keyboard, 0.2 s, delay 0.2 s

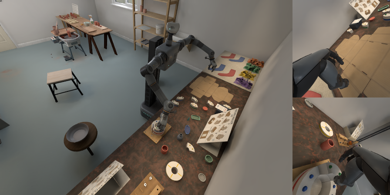R 161 978 574, -35 94 -4, -15 -10 -98, 30, tips 17 15 123, 26 78 125, 6 44 75, -13 41 66. L 964 952 1496, 0 100 -5, -46 5 89, 31, tips 16 -14 123, 26 -78 125, 6 -44 75, -13 -40 66. Base. Camera 1859, 3 72 69, 100 -4 0

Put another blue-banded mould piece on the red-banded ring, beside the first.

R> d49 r15 w19 q4 l2 L> w1 x1
